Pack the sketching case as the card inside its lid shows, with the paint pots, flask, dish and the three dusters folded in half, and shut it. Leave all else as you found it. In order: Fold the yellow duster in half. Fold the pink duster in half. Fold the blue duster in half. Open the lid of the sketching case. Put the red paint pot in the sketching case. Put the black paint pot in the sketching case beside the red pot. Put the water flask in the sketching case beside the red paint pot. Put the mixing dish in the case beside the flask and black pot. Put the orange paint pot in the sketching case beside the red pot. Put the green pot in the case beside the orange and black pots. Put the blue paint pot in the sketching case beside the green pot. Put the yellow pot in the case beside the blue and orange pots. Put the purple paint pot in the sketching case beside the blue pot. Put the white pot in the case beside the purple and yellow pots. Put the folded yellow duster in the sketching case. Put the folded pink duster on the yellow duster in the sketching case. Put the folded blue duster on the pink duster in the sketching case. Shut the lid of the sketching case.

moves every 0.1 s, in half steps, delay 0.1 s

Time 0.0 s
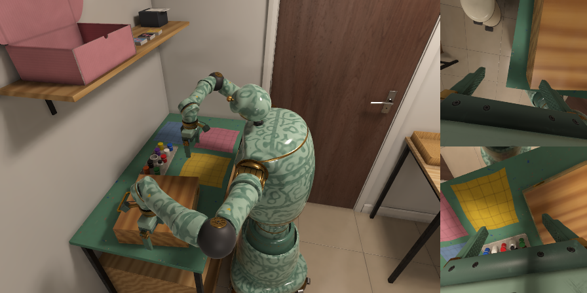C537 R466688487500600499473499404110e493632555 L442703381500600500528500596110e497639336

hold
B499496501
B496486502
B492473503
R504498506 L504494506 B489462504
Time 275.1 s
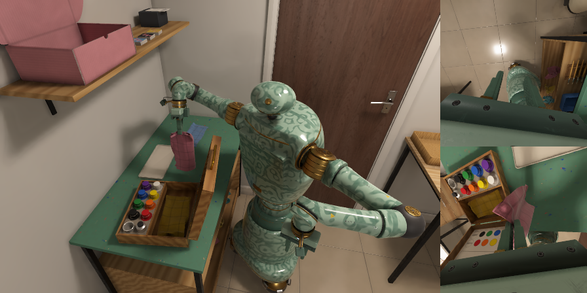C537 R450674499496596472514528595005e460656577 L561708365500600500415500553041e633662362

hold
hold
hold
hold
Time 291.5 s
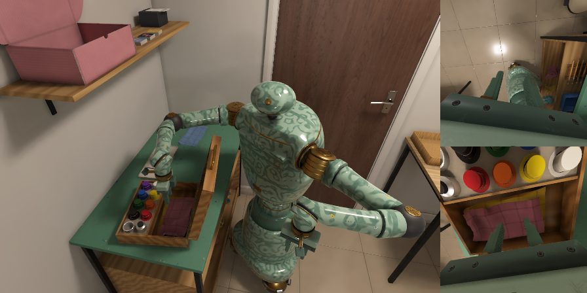C537 R439719440500600498503502600040e440665514 L561708365500600500415500553041e633662362

R488488579504494500503
R483490577502494500500
R477492574502494498500
R469494568502494498500
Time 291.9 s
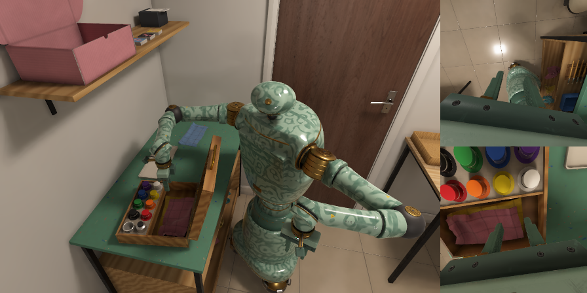C537 R436717457499600499499501600043e440663530 L561708365500600500415500553041e633662362

R462498565502494500500
R456500563502496500500
R452502564500496500500
R450502564500494500500
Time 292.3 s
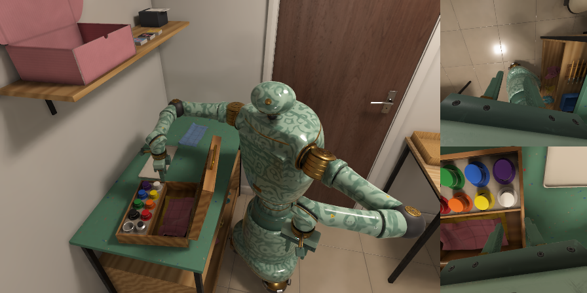C537 R428716471500600500495500600043e442662543 L561708365500600500415500553041e633662362

R452502564500494500500
R452502564502494500500
R452502564502494500500
R452502562500496500500
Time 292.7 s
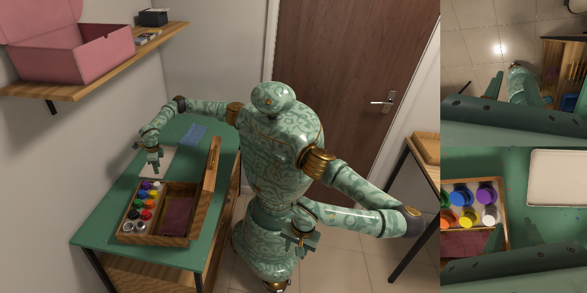C537 R417717485500600500490500600043e445662552 L561708365500600500415500553041e633662362

R452502562500496500500
R452502562500494502500
R454502559500494502500
R463502549500496500500
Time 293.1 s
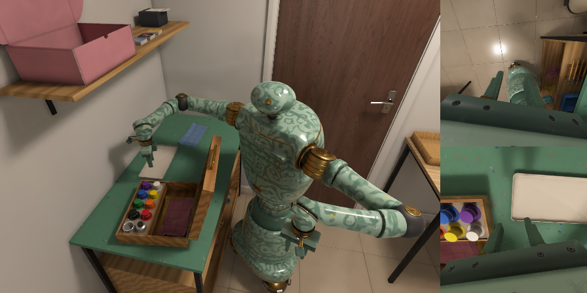C537 R406718498500600500486500599043e447662558 L561708365500600500415500553041e633662362

R474502534
R487500517
hold
hold
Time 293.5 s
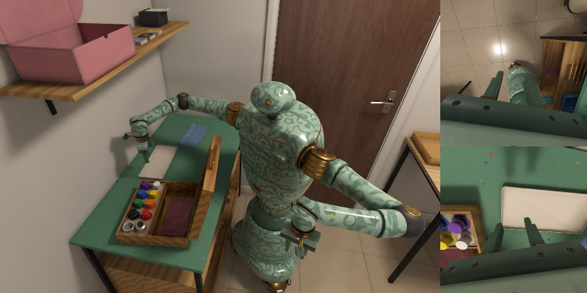C537 R400718506500600500485500599043e448662561 L561708365500600500415500553041e633662362

hold
B499501497
B496502486
B492505470
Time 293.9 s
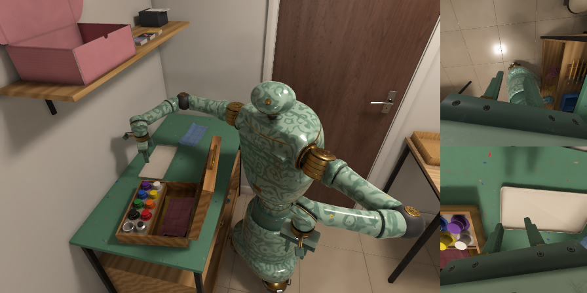C537 R401718507500600500485500599043e449662561 L560709365500600500416500554041e632662362

B488508455
B484510443
B482511435
B482512432
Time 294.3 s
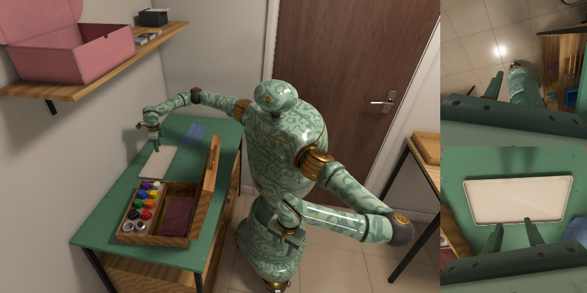C537 R412718533500600500500500600043e464662577 L549708369500600500424500565041e621662356

B482513431
B483512436
B485510444
B488507456
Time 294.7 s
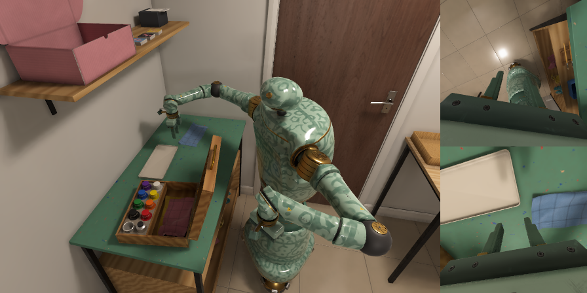C537 R432718564500600500520500598043e493662597 L534708376500600500439500579041e602662349

B492505471
B496502486
R500500498502498500500
R500500500
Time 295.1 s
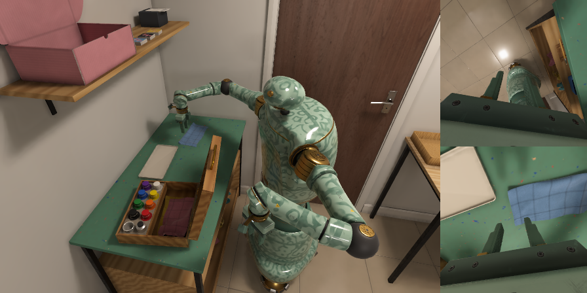C537 R442718575500600500527500596043e508662605 L529708380500600500445500583041e593662347

R500500500500500500500
R502498500
hold
hold
R502510502
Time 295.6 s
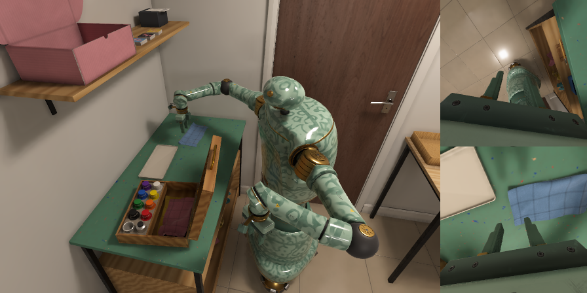C537 R442718575500600500526500596043e508662605 L529708380500600500445500583041e593662348

R502522502502500500500
R502536504504502498500
R500542504506502498500
R502546504506502500500
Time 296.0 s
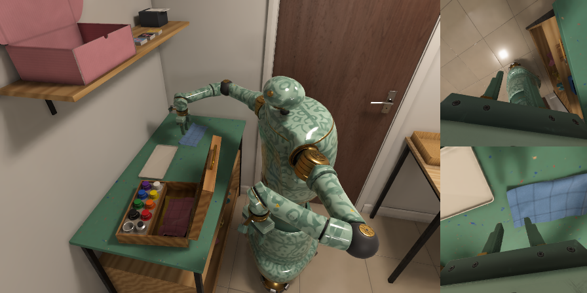C537 R442723575501600502527498596043e507663604 L529708380500600500445500583041e593662348

R502544504506502500500
R502540504
R502540504504502500500
R502546504504502500500
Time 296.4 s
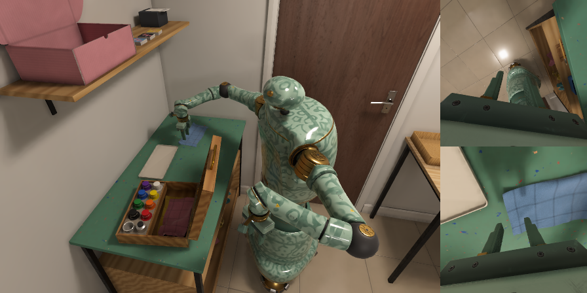C537 R442733576502600505528494596043e506667603 L529708380500600500445500583041e593662348

R502552502
R502542502
R502526502
R502510500
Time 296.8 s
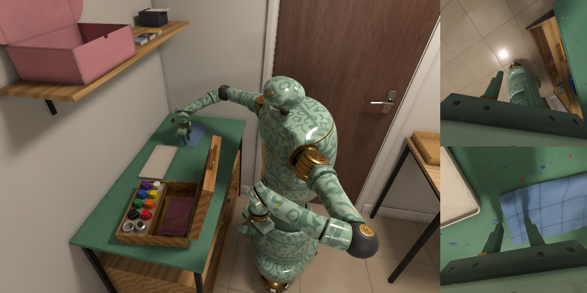C537 R442743576502600507529492595043e505670602 L529708380500600500445500583041e593662348

hold
hold
R500500500
hold
R500502500
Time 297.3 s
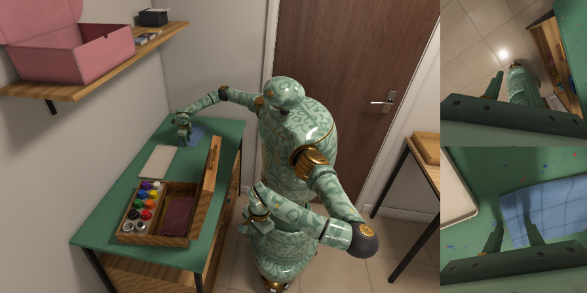C537 R442745576502600507529493595043e505671602 L529708380500600500445500583041e593662348

R500504500
R502506502
R502506502
R500506502
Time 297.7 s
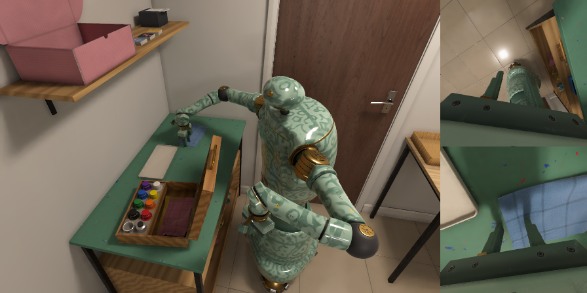C537 R442746576502600507529493595043e505671601 L529708380500600500445500583041e593662348

R500508500
hold
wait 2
R502508504502500500494
R503508508502500500488
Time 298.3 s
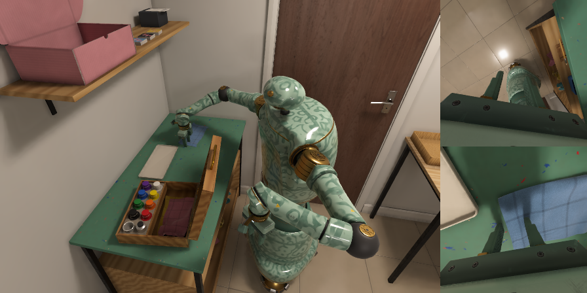C537 R442746576502600506529493595042e505671601 L529708380500600500445500583041e593662348

R503508510
R505506514504500498493
R505506516
R505506514504500498493
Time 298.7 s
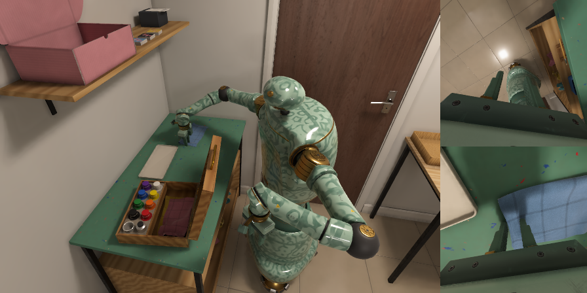C537 R442746577502600507529493596025e505671602 L529709380500600500445500583041e593662348

R505506514506500498500
R505506514508500497492
R505506514508502497500
R505506514510502497493
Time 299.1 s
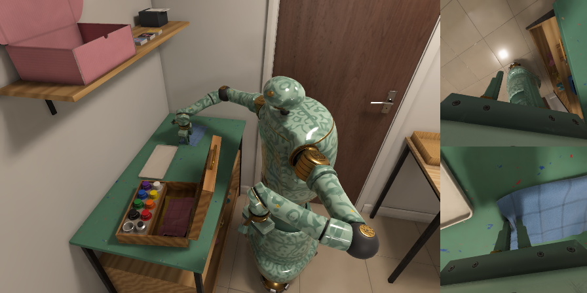C537 R443746578502600509528490595013e505671602 L529709380500600500445500583041e593662348

R505506514512500495493
R505506512510500495500
hold
hold
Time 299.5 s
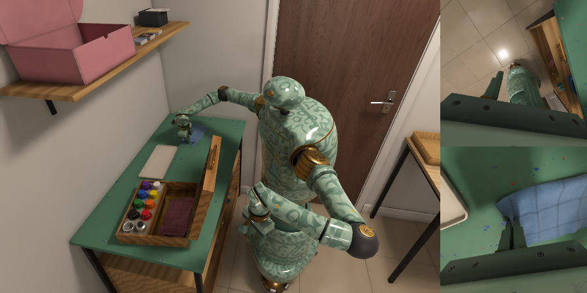C537 R443746580504599515529484595004e504671601 L529709380500600500445500583041e593662348

hold
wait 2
R504496506
R506486506
R504472504498500500495
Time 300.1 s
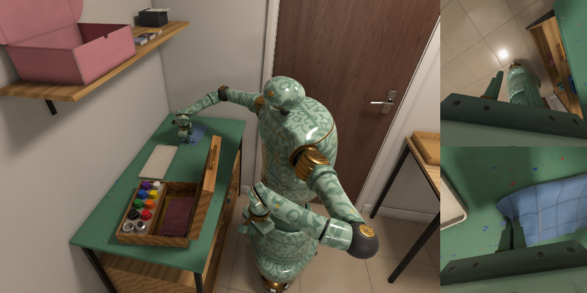C537 R443746580505599516529484594003e504671601 L529709380500600500445500583041e593662348

R504462502496500500500
R504458502494500500500
R504462502
R504468500496500500500
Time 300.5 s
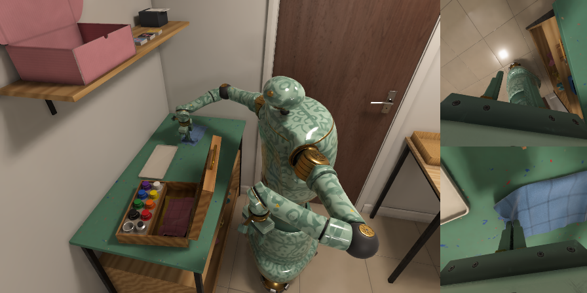C537 R444739581504599513529486595002e506668603 L529708380500600500445500583041e593662348

R504478500
R502488500498500500500
hold
hold
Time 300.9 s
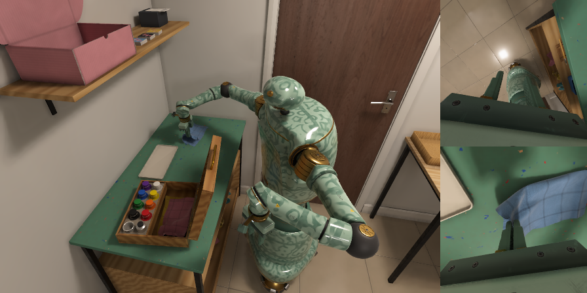C537 R445734581504599511529488595002e508666605 L529708380500600500445500583041e593662348

hold
hold
hold
R502500502
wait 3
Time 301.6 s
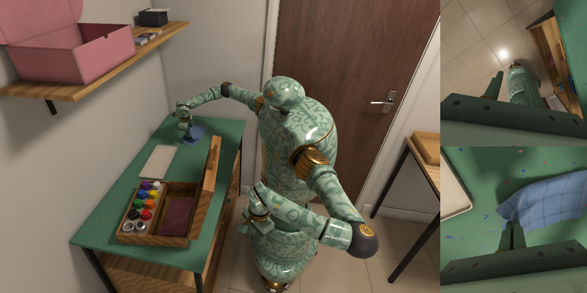C537 R445734581504599511529488595002e508666605 L529708380500600500445500583041e593662348

R500508500
R498516498500500502500
R496524496
R494528496498500502500
